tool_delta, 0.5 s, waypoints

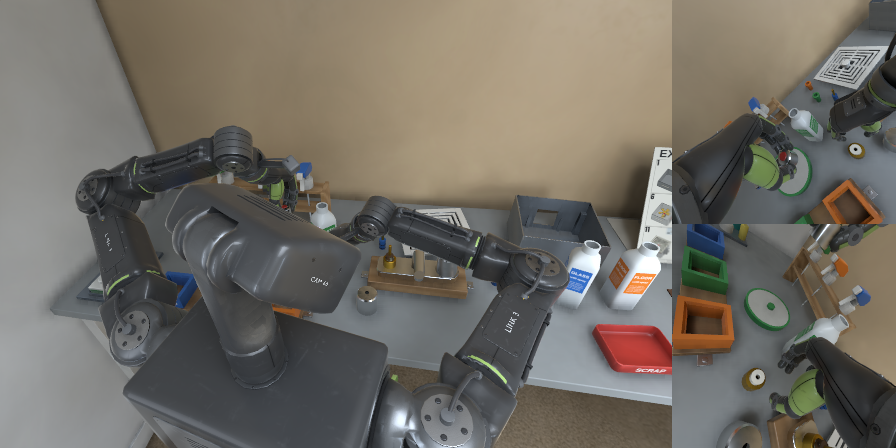R -16 623 641, 1 100 0, -63 0 78, 38, tips 15 21 124, 23 74 125, 6 73 125, -10 41 66, -21 39 59. L -141 463 659, 0 100 -1, -36 0 -93, 17, tips 15 -29 124, 24 -61 125, 5 -61 125, -10 -43 56, -22 -41 51. Base. Camera 716, -3 61 79, 100 5 0

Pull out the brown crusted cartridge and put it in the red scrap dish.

R409452451500500499490t500506500i500494500m500495500r500500500l500500500 L501500500501500501485t501483495i498509497m500508496r500500500l500500500 B500500500
